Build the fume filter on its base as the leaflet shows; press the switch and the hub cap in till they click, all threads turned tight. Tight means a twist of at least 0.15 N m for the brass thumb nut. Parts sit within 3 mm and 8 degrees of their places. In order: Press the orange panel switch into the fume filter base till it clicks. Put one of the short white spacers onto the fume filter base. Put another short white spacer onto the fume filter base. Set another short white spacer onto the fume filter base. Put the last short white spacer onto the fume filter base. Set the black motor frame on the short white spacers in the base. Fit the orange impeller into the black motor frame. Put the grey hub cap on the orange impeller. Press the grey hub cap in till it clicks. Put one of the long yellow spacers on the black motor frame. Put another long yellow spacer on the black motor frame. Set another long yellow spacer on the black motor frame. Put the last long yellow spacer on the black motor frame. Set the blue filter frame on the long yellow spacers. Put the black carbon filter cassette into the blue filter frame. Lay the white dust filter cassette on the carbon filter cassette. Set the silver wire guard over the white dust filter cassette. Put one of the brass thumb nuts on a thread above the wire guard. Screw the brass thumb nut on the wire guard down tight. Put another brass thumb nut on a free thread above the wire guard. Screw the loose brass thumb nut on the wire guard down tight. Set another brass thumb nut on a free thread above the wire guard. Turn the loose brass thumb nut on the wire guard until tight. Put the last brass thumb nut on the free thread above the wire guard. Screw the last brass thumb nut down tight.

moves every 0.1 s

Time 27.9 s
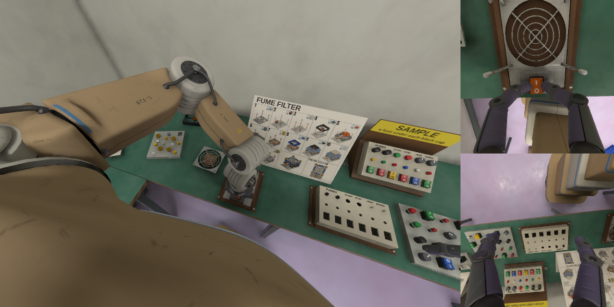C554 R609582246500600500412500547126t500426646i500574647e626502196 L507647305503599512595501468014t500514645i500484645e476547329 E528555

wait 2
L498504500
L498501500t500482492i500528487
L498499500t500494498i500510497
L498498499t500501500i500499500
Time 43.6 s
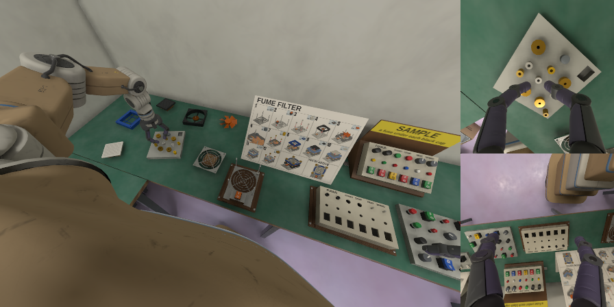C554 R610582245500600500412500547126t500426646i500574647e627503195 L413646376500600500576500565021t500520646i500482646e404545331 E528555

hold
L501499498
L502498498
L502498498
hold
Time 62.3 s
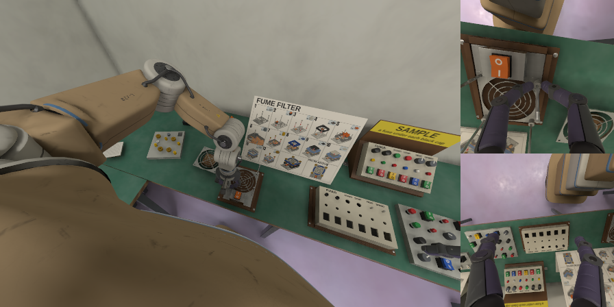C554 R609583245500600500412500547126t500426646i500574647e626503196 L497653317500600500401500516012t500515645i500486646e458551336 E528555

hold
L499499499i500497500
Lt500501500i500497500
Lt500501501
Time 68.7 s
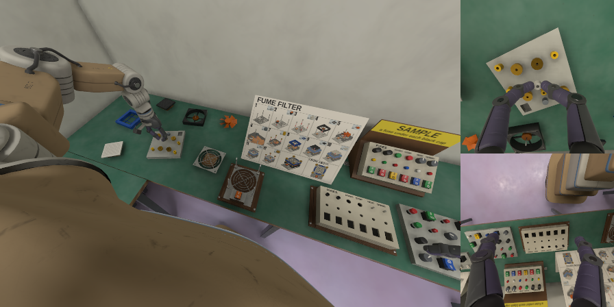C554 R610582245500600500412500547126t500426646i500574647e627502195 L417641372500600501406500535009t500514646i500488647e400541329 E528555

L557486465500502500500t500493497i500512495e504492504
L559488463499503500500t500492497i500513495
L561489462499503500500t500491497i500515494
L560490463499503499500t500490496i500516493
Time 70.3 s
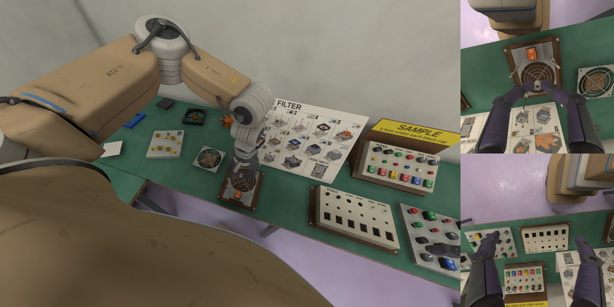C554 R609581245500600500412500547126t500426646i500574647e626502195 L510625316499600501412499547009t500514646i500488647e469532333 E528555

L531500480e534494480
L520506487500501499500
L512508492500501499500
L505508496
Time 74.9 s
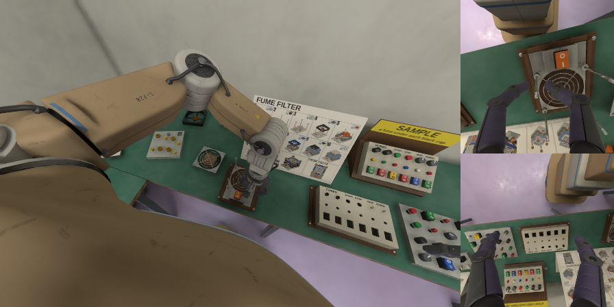C554 R609582246500600500412500547126t500426646i500574647e626502196 L521641308500600500413500549028t500523646i500478647e480543326 E528555

L482456504t500529500i500472500
L469463509t500535499i500465499
L457473513t500536499i500462499
L445485516t500522500i500472499
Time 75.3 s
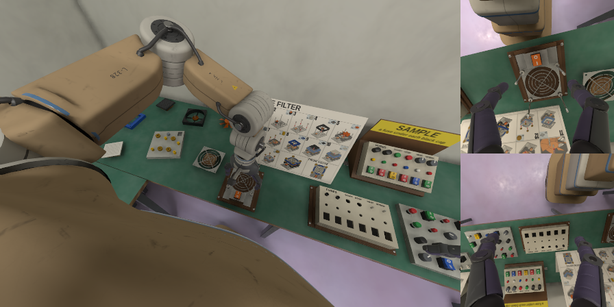C554 R609582246500600500412500547126t500426646i500574647e626502196 L508627312501600500413500549114t500567647i500435648e469532334 E528555

L438493519t500511500e445490518
L434498520t500505499
L435501519
L439502518
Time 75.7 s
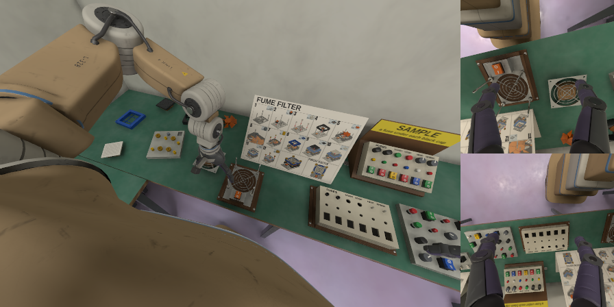C554 R609582245500600500412500547126t500426646i500574647e626502195 L482627320501600500413501549126t500574646i500426647e443530340 E528555

L447502516t500501500
L456501513
L466501509
L478500506
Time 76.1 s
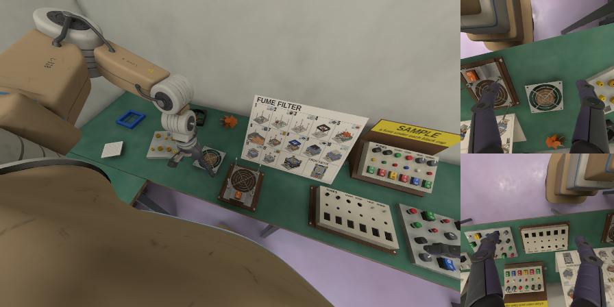C554 R610582246500600500412500547126t500426646i500574647e627502195 L466628326500600499413501549126t500575646i500426647e423531338 E528555

L487499503e491498497
L494499501e497498499
Le500499500
hold
hold
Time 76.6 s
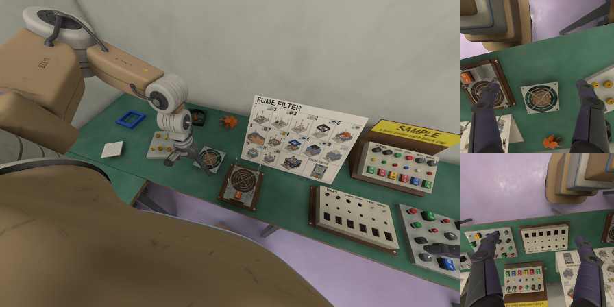C554 R610582246500600500412500547126t500426646i500574647e627502196 L463628326500600499413500549126t500575646i500426647e419530338 E528555

hold
hold
hold
L500499499
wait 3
B501501496
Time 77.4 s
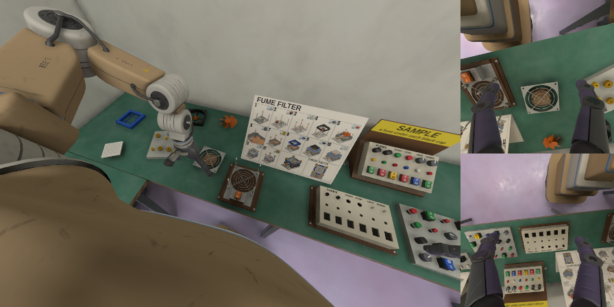C554 R609582246500600500412500547126t500426646i500574647e627502196 L463628326500600500413500549126t500575646i500426647e419530338 E528555

B503503484
B506507467
B509510452
B512513440
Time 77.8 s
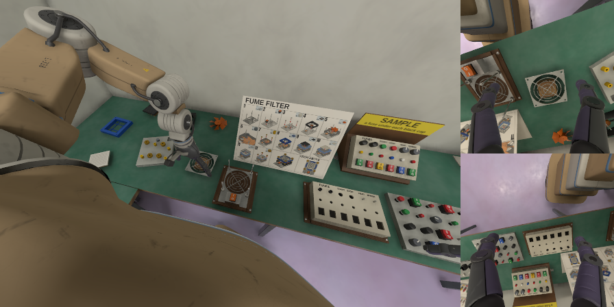C554 R610582246500600500412500547126t500426646i500574647e627502198 L464628327500600500413500549126t500575646i500426647e418530336 E528555

B514514432
B514514428
B513513431
B511512442
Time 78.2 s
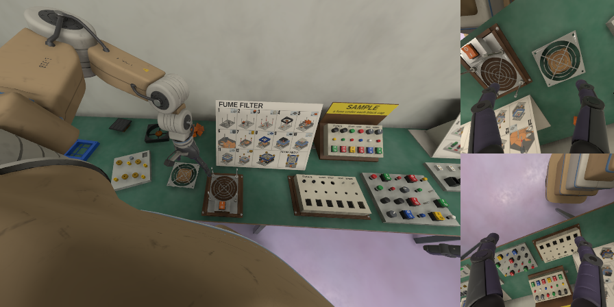C554 R610582246500600500412500547126t500426646i500574647e627502195 L464628326500600499413500549126t500575646i500426647e420530337 E528555

B509510454
B506506470
B503503487
hold
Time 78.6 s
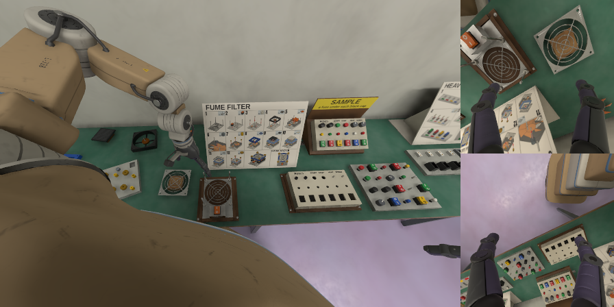C554 R609582245500600500412500547126t500426646i500574647e627502195 L463628326500600499413500549126t500575646i500426647e420530337 E528555

hold
hold
hold
L499498500
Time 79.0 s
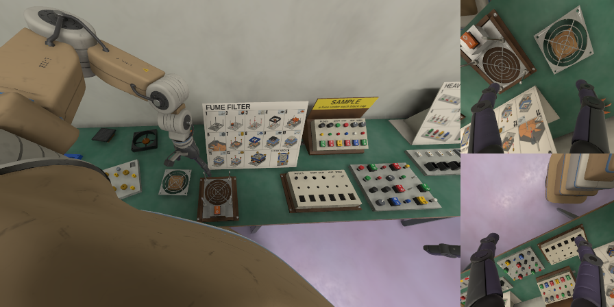C554 R609582246500600500412500547126t500426646i500574647e627502196 L463628326500600500413500549126t500575646i500426647e419530338 E528555

L499494500
L497490500500502500500
L493486503501506500500
L486485508502512500500
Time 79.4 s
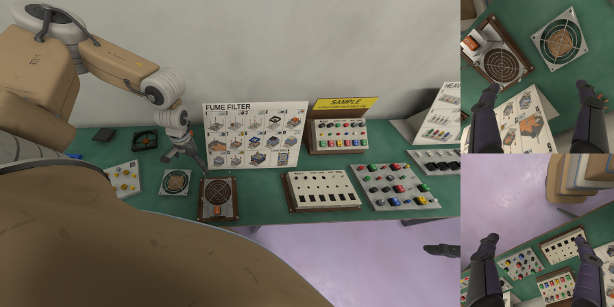C554 R609582246500600500412500547126t500426646i500574647e626502195 L462624327500600500415500552126t500575646i500426647e417528337 E528555

L476489516503521501500
L467496523504529502500
L458504529505536503500
L454508531505540504500
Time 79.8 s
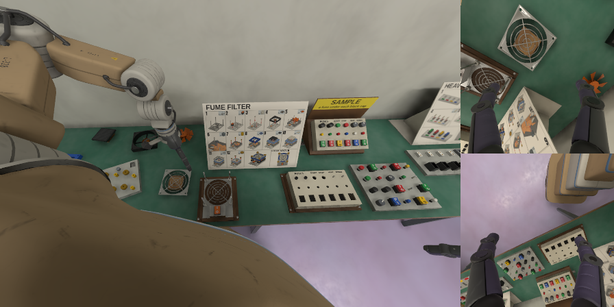C554 R610582246500600500412500547126t500426646i500574647e627502195 L448623338499600506446494584126t500575646i500426647e404528332 E528555

L451510534506543506500
L451511534506544507500
L451512534506544507500
L451512533505544508500
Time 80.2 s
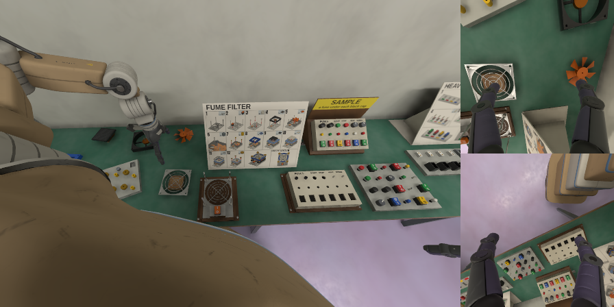C554 R610582246500600500412500547126t500426646i500574647e627502195 L431628351497599514497486599126t500575646i500426647e390533322 E528555

L450511534505544510500
Re500499501 L451511534505543510500e485512484
L451511534505543511500
L452511532505541512500
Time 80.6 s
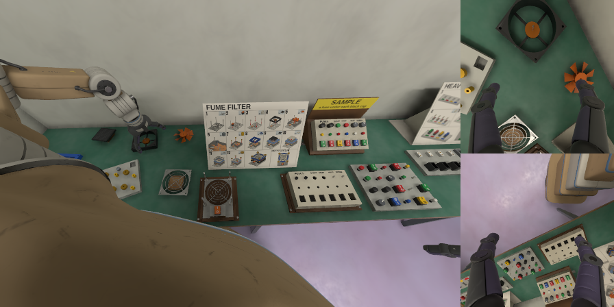C554 R610582246500600500412500547126t500426646i500574647e627502196 L408634367494597523562486577126t500575646i500426647e383537315 E528555

L454511533505541512500
L457512531505538512500
L464512526504532511500
L471512521503526509500
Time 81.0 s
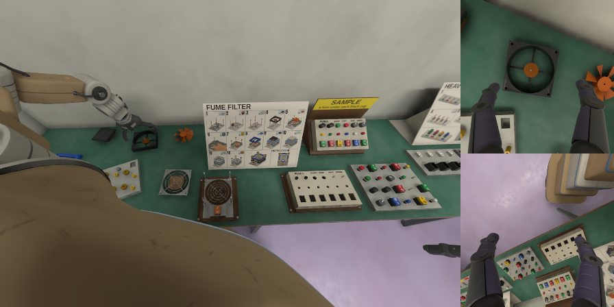C554 R610582246500600500412500547126t500426646i500574647e627502196 L391639379493595530593495537126t500575646i500426647e383539315 E528555

L481513515502519507500
L489513508502512505500
L495511503e505509504
L498507501501502501500
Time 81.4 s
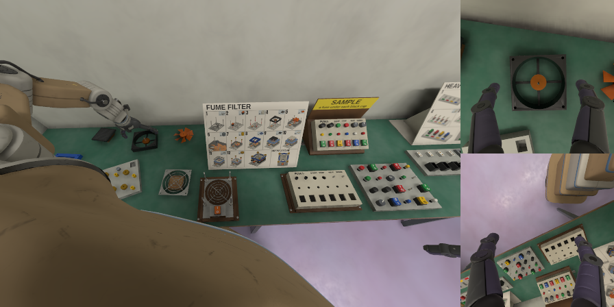C554 R610582246500600500412500547126t500426646i500574647e627502195 L386644383492594533597500523126t500575646i500426647e386541318 E528555

L500503499
hold
hold
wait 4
L501497499
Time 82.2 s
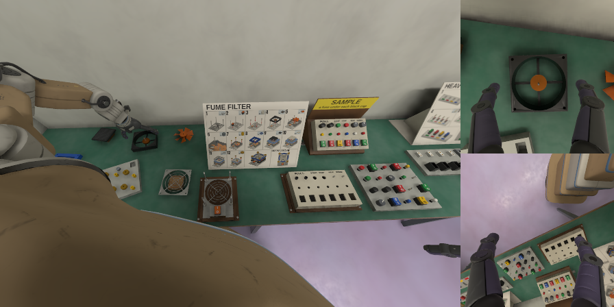C554 R610582246500600500412500547126t500426646i500574647e627502195 L386645383492594533597500522126t500575646i500426647e386542318 E528555

hold
hold
hold
L501506498
L502513498
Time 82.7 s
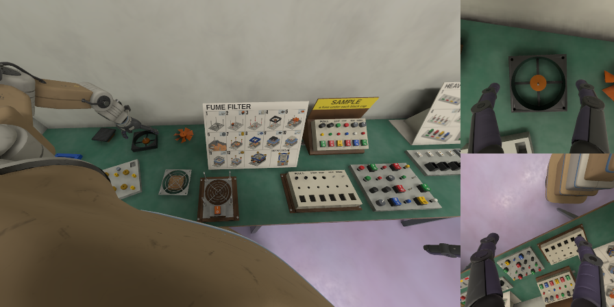C554 R610582246500600500412500547126t500426646i500574647e627502195 L387645383492594533597500522126t500575646i500426647e387543318 E528555

L502516498
L501514498t500494500i500506500
L501511498t500491501i500505501
L500507498t500490503i500515504
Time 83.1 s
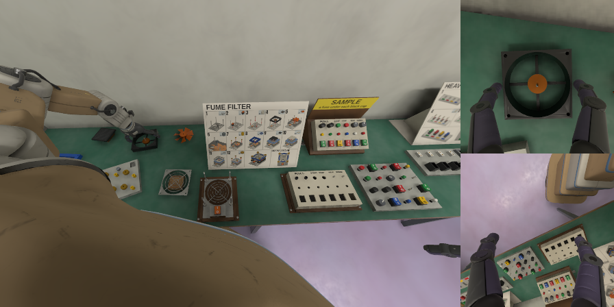C554 R610582246500600500412500547126t500426646i500574647e627502195 L387652382492594533597500522124t500571646i500430647e390546320 E528555

Lt500497500i500504500
L500500499t500502500i500499500
Lt500492502i500512503
Lt500481503i500528504
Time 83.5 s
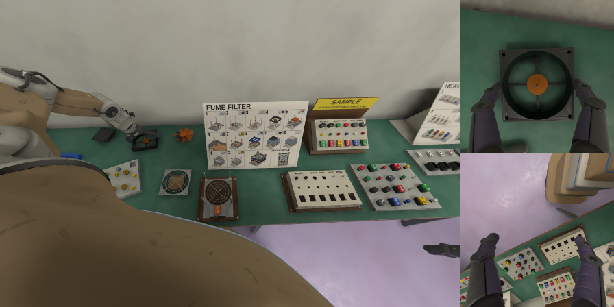C554 R610582246500600500412500547126t500426646i500574647e627502195 L387654383492594533597500522117t500567647i500433648e390547321 E528555

Lt500476503i500537503
hold
Lt500477502i500538501
hold
L500497499
L501492499i500536501
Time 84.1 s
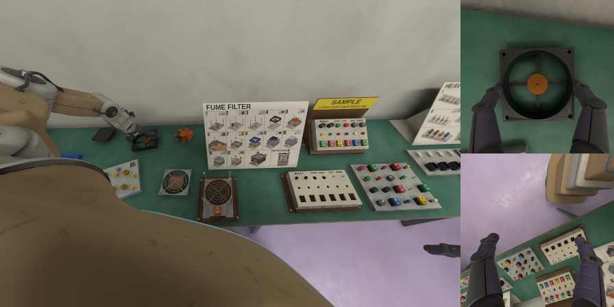C554 R610582246500600500412500547126t500426646i500574647e627502195 L387654382492594533597500522113t500566647i500436648e390547321 E528555

L503486497501501499500
L509478493
L517473486500501500500
L530472478
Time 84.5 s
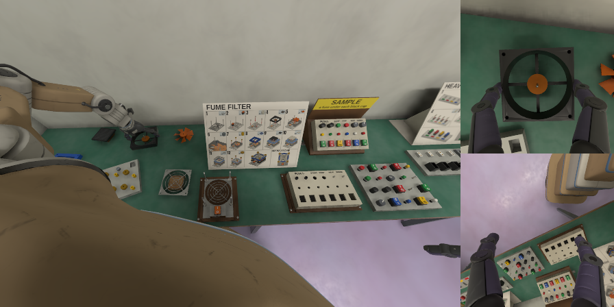C554 R610582246500600500412500547126t500426646i500574647e627502195 L392645379493594534598500521113t500565647i500436648e385542317 E528555

L541475470500502500500
L549480464500503500500
L553483461499503500500
L555485459499503500500
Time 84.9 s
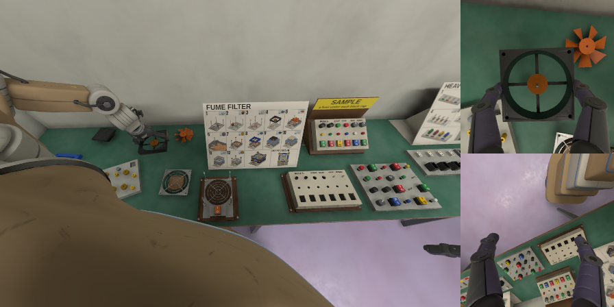C554 R610582246500600500412500547126t500426646i500574647e627502196 L412638364494594534598500518113t500565647i500436648e381539312 E528555

L557485459500503499500
L557486458500503499500e520498524
L558486458499503500500
L558486458499503500500
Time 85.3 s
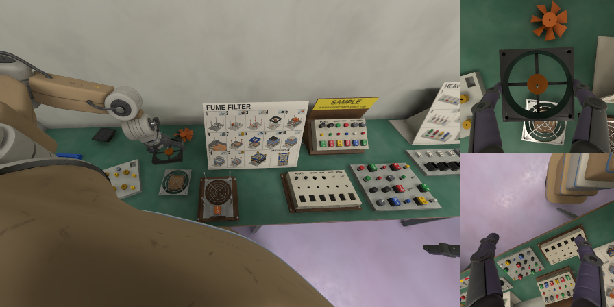C554 R610582246500600500412500547126t500426646i500574647e627502196 L435633348496594535599500513113t500565647i500436648e389539321 E528555

L558486457499503500500e570498549
L556487458499503500500e594486548
L555486459499503500500e615474540
L554486459500503501500e630468519
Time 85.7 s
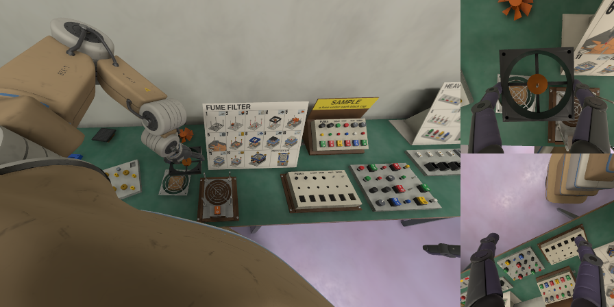C554 R610582246500600500412500547126t500426646i500574647e627502196 L455628333498594534600498509113t500566647i500436648e424535339 E528555

Re500501501 L553486459500502501500e633464494
L551487460500502501500e619463472
L545490462499502501500e589474462
L538492469499502500500e555486468
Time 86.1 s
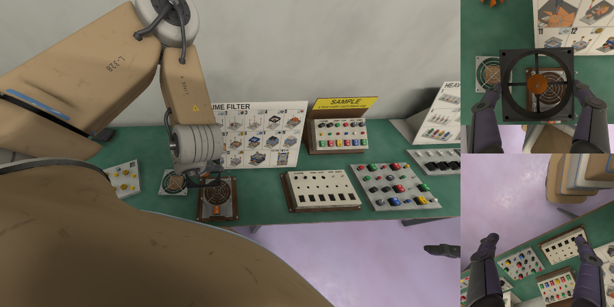C554 R609582246500600500412500547126t500426646i500574647e626502196 L477623316498594535600500505113t500566647i500436648e471521331 E528555

L530499475499502500500
L521504484
L513507490
L506508494
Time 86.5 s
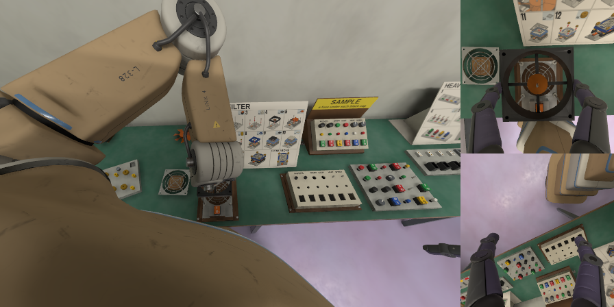C554 R609582246500600500412500547126t500426646i500574647e626502196 L486625310498594534600500504113t500566647i500436648e483522323 E528555

L501506497
L499503498
hold
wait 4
L497499500
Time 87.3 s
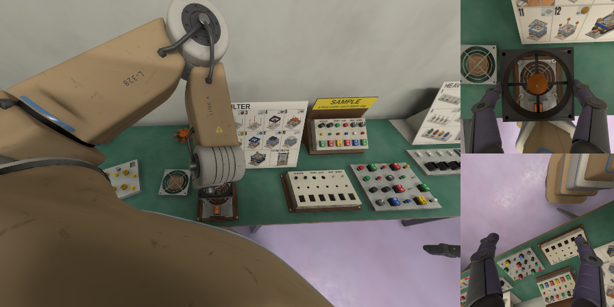C554 R609582246500600500412500547126t500426646i500574647e626502196 L486627310499594534600500504113t500566647i500436648e484525323 E528555

hold
hold
L498499499
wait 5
L499499500
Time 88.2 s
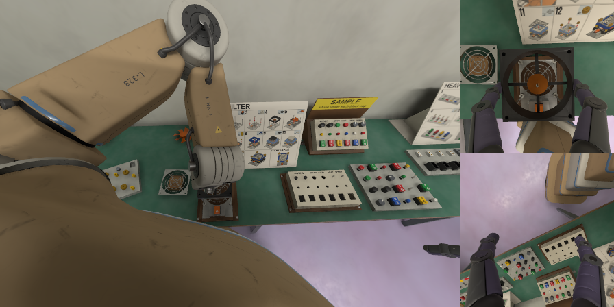C554 R609582246500600500412500547126t500426646i500574647e626502196 L486627310499594534600500504113t500566647i500436648e484525323 E528555

L499501501
L499503502
L499504502
L499504500
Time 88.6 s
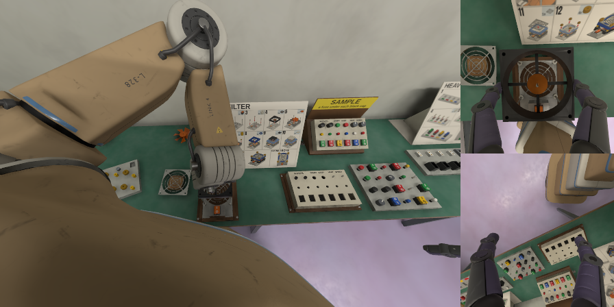C554 R609582246500600500412500547126t500426646i500574647e626502196 L486628311499594534600500504113t500566647i500436648e483526324 E528555

L499504499
L499503499
L499503499
L498504499
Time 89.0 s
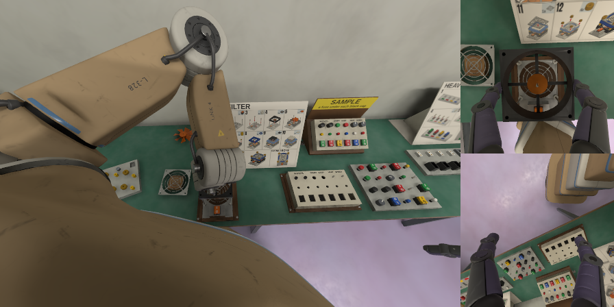C554 R609582246500600500412500547126t500426646i500574647e626502196 L486630311499594534600500504113t500566647i500436648e484528324 E528555

L498504500
L499504500
hold
hold
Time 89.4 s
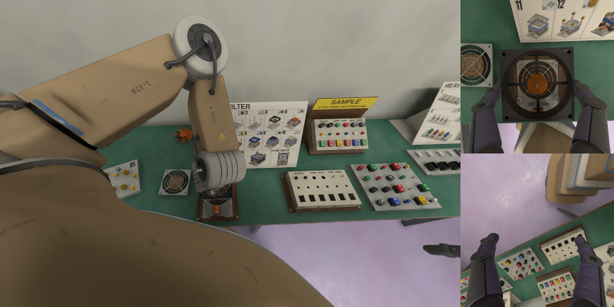C554 R609582246500600500412500547126t500426646i500574647e626502196 L486633311499594534600500504113t500565647i500436648e484530324 E528555

hold
L498509499
L498520499
L499528499
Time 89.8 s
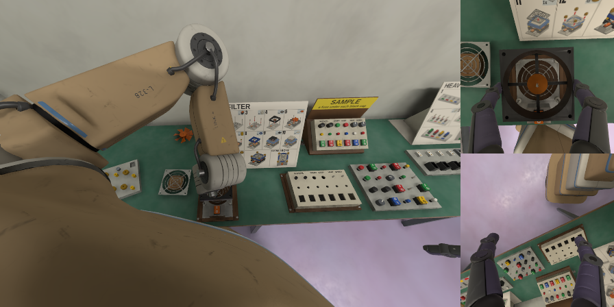C554 R609582246500600500412500547126t500426646i500574647e626502196 L486635311499594534600500504113t500566647i500436648e484534324 E528555

L499530499t500482503i500527503
L498525500501500500500t500494501i500509502
L498518500t500501500i500499500
L499508499500500500500t500503500i500497500
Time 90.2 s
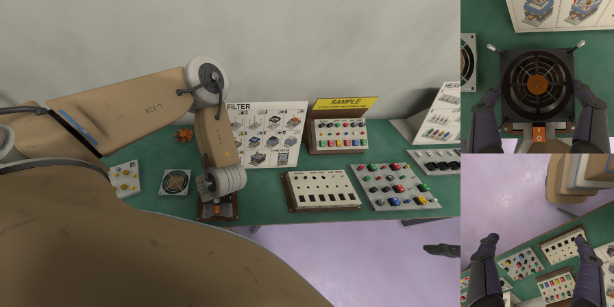C554 R609582246500600500412500547126t500426646i500574647e626502196 L486647311498594535600500504115t500566647i500434648e484545324 E528555

L499503499t500505500i500496500
Lt500507499i500495500
Li500495499
hold
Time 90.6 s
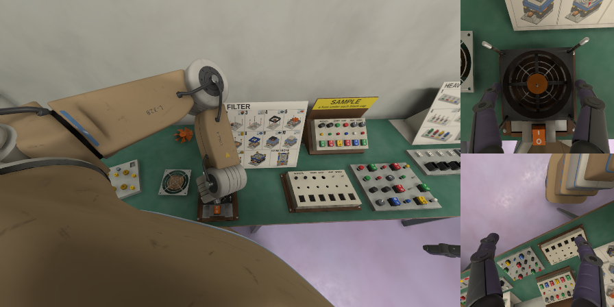C554 R609582246500600500412500547126t500426646i500574647e626502196 L486649311498594535600501504126t500574646i500428647e483545324 E528555

L498494500
L498488501t500496500i500502499
L493480504t500487500i500511500e497480505
L488475509499499500500t500488500i500512500e488474511
